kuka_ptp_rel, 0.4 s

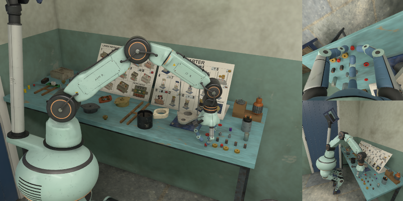R joints 62 42 76 11 57 -105, 259 -531 39, -1 0 -100, 80 60 0, 24, tips 0 -20 146, 17 10 147, -17 10 147. Torso joints 181. Base. Camera -867 -783 783, 81 38 -44, 43 -90 1

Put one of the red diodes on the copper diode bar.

PTP_REL {A1 -0.31, A2 1.30, A3 0.37, A4 0.19, A5 -1.70, A6 -0.07}
GRIP(24.0)
